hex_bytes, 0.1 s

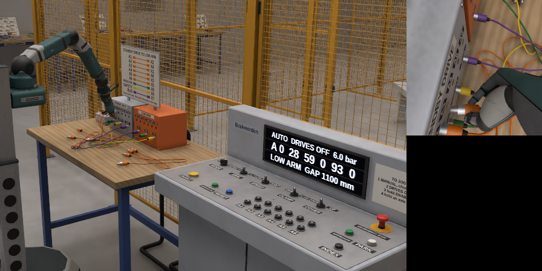R -541 844 3333, 3 65 76, 22 74 -64, 5, tips 9 32 124, 16 58 125, 6 45 63. Base. Camera 1824, 0 28 96, 100 -2 0

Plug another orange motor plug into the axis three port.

80C8008027CB81B86CFFF800800800800800800800800800800800800
